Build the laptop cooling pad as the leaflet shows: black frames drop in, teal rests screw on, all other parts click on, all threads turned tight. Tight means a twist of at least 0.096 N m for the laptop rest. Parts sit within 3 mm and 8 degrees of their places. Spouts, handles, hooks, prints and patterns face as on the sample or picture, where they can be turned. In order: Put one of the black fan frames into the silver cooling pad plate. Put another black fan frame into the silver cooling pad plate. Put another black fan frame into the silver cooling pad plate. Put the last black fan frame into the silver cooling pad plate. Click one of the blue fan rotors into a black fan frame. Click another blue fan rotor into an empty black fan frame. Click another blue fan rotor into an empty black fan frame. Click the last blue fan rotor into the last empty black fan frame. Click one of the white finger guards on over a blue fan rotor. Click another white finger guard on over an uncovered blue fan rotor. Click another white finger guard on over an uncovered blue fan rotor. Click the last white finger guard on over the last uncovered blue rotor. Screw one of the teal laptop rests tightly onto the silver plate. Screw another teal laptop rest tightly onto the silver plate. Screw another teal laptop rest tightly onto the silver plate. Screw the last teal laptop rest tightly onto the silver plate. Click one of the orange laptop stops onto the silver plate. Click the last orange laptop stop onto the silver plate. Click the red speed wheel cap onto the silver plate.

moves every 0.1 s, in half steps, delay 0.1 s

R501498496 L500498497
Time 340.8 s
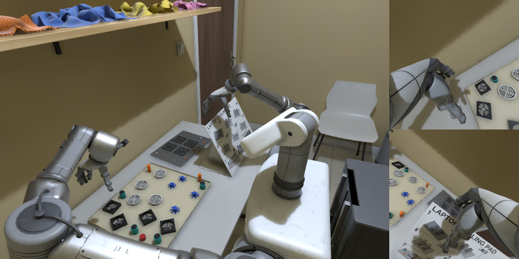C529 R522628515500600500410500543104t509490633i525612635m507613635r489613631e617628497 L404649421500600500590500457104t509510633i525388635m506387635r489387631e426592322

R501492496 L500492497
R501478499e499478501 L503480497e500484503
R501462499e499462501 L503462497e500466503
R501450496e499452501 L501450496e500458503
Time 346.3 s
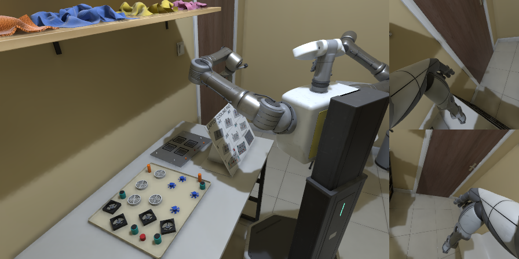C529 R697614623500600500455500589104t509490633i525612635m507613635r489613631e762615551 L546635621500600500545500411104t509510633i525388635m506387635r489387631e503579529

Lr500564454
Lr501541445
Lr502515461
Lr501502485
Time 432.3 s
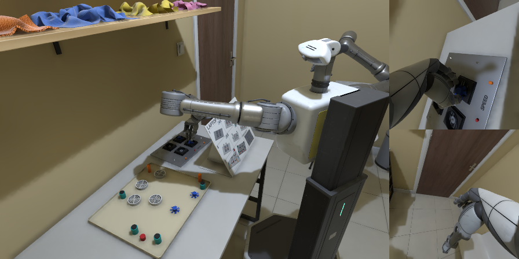C529 R697614623500600500455500589104t509490633i525612635m507613635r489613631e762615551 L486691563480595475541485410028t515472634i526427635m507427635r489457571e473598482

L498508494
L498506496
L500504496
L500504496
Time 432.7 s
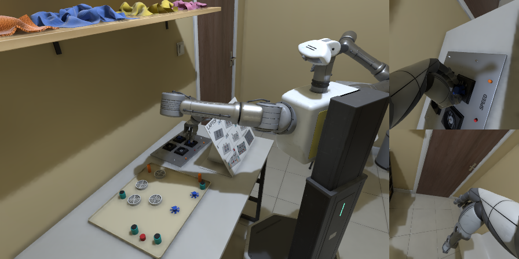C529 R697614623500600500455500589104t509490633i525612635m507613635r489613631e762615551 L485693562480595475541485410028t515472634i526427635m507427635r489457571e473599482

hold
hold
hold
Lt501496500i500504500m500504500
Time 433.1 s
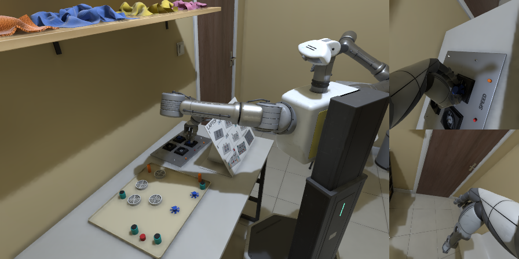C529 R697614623500600500455500589104t509490633i525612635m507613635r489613631e762615551 L485694562480595475541485410028t515472634i526427635m507427635r489457571e473600482

Lt501495500i500505500m500505500
Lt501495500i500505500m500505500
Lt501496500i500506500m500505500
Lt500501500i500501500m500505500
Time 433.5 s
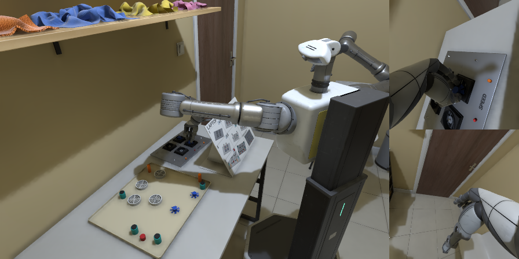C529 R697614623500600500455500589104t509490633i525612635m507613635r489613631e762615551 L485694562480595475541485410020t515468634i526431636m507432635r489457571e473600482

Lt500496499i499503499m500501499
Lt501491497i499504498m500502498r500500497
Lt501487497i499506498m500503498
Lt501488497r500500497
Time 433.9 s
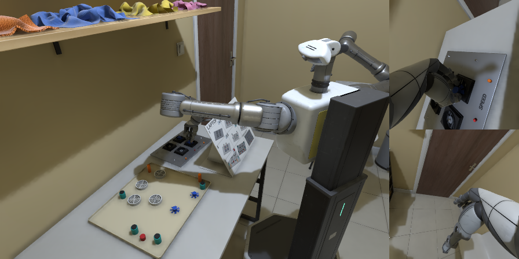C529 R697614623500600500455500589104t509490633i525612635m507613635r489613631e762615551 L485694562480595475541485410018t516468634i526432636m507435635r489457570e473600482

Lt501489497r500500497
Lt501489497r500500497
Lt501489497r500500497
L500498500t501489497r500500497
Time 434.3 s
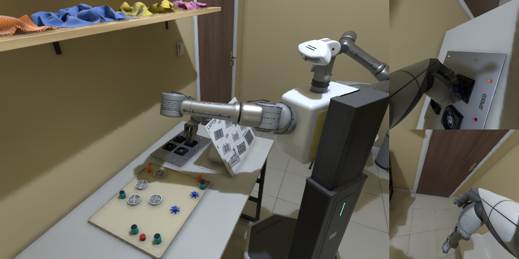C529 R697614623500600500455500589104t509490633i525612635m507613635r489613631e762615551 L485693562480595475541485410018t516468634i526432636m507435635r489457566e473600482

hold
L500498498t501489497r500499497
L500496498
hold
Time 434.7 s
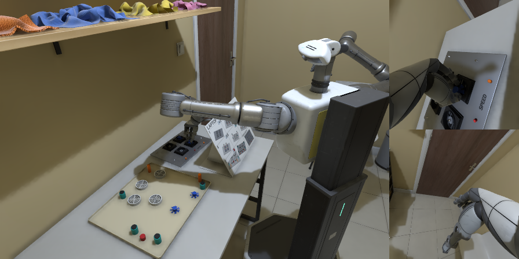C529 R697614623500600500455500589104t509490633i525612635m507613635r489613631e762615551 L485693562480595475541485410018t516468634i526432636m507435635r489456563e473600482

L500494498t501489497r500499498
L502492500
L502490500
L502490500t501489497r499498499
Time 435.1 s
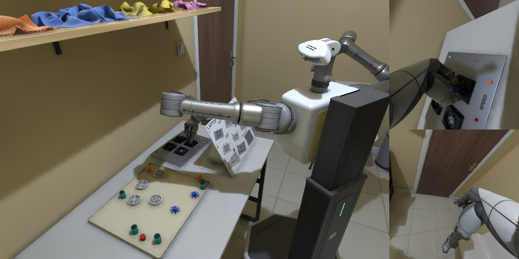C529 R697614623500600500455500589104t509490633i525612635m507613635r489613631e762615551 L486692563480595475541485410018t516468634i526432636m507435635r489455561e473599482

L500488498508498494500
L500490498514500488500
L498494496518500486500
L498498496522500484500
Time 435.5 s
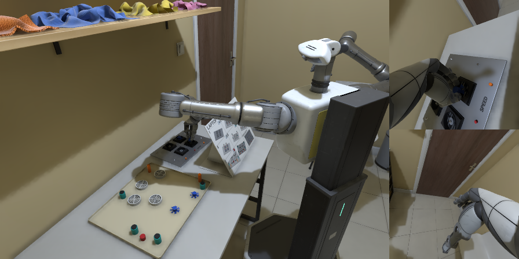C529 R697614623500600500455500589104t509490633i525612635m507613635r489613631e762615552 L486690563486597481541489409018t516468634i526432636m507435635r489453560e472598479

L496500498522500484500
L498500498520500484500
L500502498514500488500
L500502498510500492500
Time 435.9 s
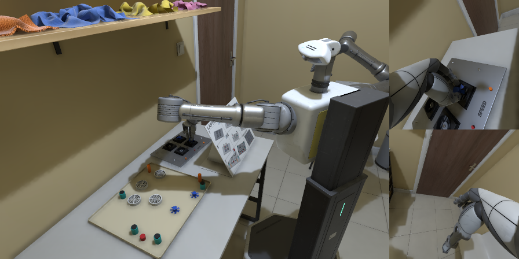C529 R697614623500600500455500589104t509490633i525612635m507613635r489613631e762615551 L486691563497600496540498408016t516466634i526432636m507436634r488453560e471599470

L500502498506500496500
L500500498504500498500
Lt500491498
Lt500491498
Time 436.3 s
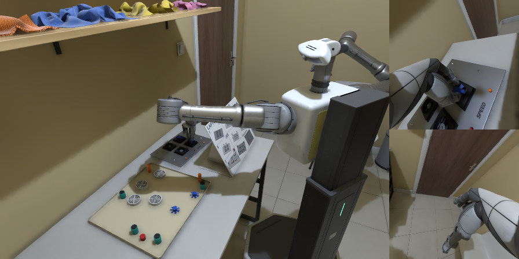C529 R697614623500600500455500589104t509490633i525612635m507613635r489613631e762615552 L486691564500600500540500408016t516466634i526432636m507436635r488453560e471600467

Lt500491498
Lt500491498
Lt500491497
L498502498t500491497
L498504496t500491497
L500506496t500491498
L500508496t500491498
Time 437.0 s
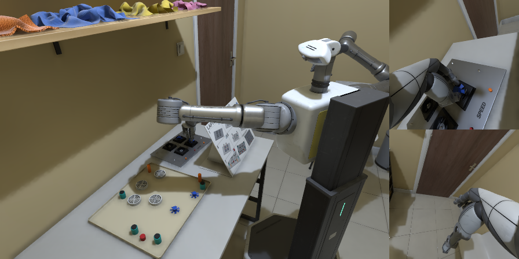C529 R697614623500600500455500589104t509490633i525612635m507613635r489613631e762615552 L486692564500600500540500408016t516466634i526431636m507436635r488453560e471600467

L500510498t500491498
L500508498t500491498
L500504498t500491498
L500502498t500491497
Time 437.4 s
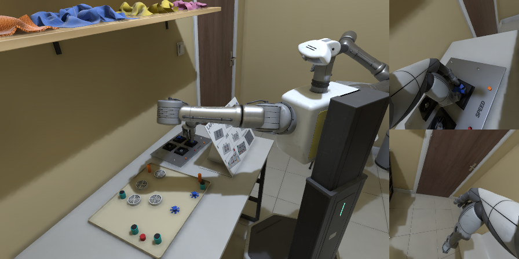C529 R697614623500600500455500589104t509490633i525612635m507613635r489613631e762615552 L486694563500600500540500408016t516466634i526431636m507436635r488453560e471601468

L500502498t500491497
Lt500492497
Lt500492498
Lt500492498
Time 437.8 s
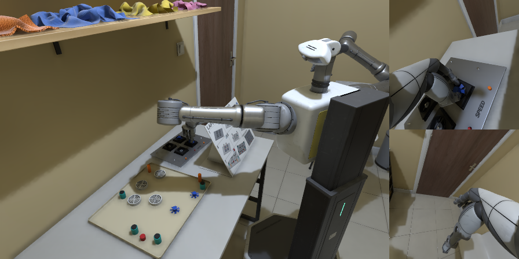C529 R697614623500600500455500589104t509490633i525612635m507613635r489613631e762615552 L486694563500600500540500408016t516466634i526431636m507436635r488453560e471602468

Lt500492498
Lt500491498
Lt500494499i499505499m500502499
Lt500498500i500502500m500501500
Lt500501500i500499500m500499500
hold
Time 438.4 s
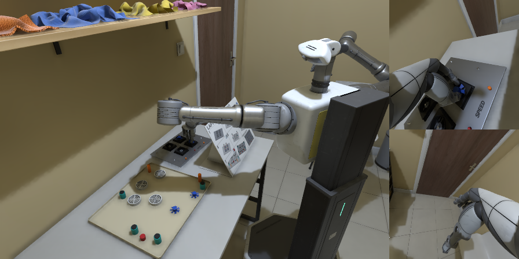C529 R697614623500600500455500589104t509490633i525612635m507613635r489613631e762615552 L486694563500600500540500408016t516466634i526432636m507435635r488453560e471602468

Lt500501500i500498500m500499500
Lt500501500i500498500m500499500
Lt500503500i500496500m500497500
L502494500i500495500m500497500
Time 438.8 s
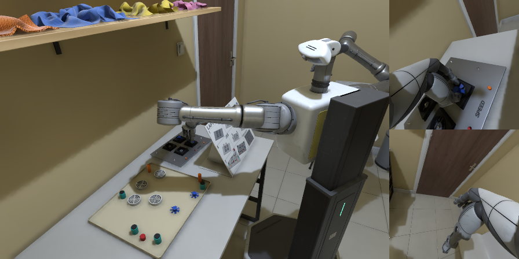C529 R697614623500600500455500589104t509490633i525612635m507613635r489613631e762615552 L486694563500600500540500408018t516467634i526431636m507434635r488453560e471602468

L502488500t499504500i500495500
L502484498i500496500
L502486498t500501500i500499500m500498500r500501503
L500490498i500502500m500498500r501503507
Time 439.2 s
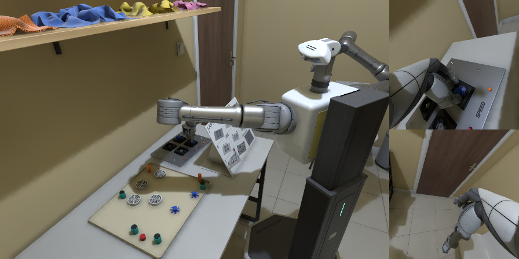C529 R697614623500600500455500589104t509490633i525612635m507613635r489613631e762615552 L486692564500600500540500408026t515471634i526426636m507431635r488453560e471601467

L500496498m500498500r501503508
Lr501502507
Lr500501505
Li500502500m500501501
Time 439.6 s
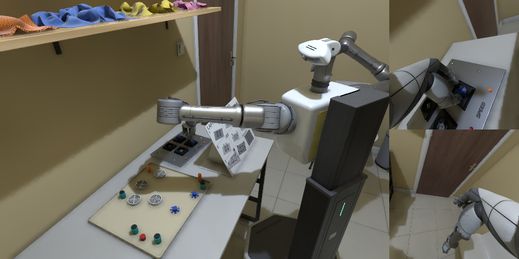C529 R697614623500600500455500589104t509490633i525612635m507613635r489613631e762615552 L486691564500600500540500408026t515470634i526428636m507429635r490457569e471600467

Lt501496501i500506500m500504501r500500502
L500498498500498500500m500505500
Li500506500m500506500
Lt501495500i500506500m500506500
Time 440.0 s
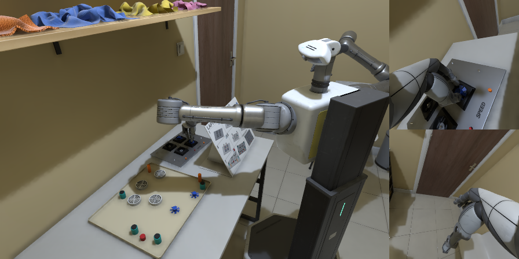C529 R697614623500600500455500589104t509490633i525612635m507613635r489613631e762615552 L486691564500600500541500409018t516467635i526433636m507433636r490457571e471600467

Lt501494500i500506500m500505500
Lt501494500
Lt501495499i499503499m499503499
L500500498t501486495i498507497m499507497r500500497
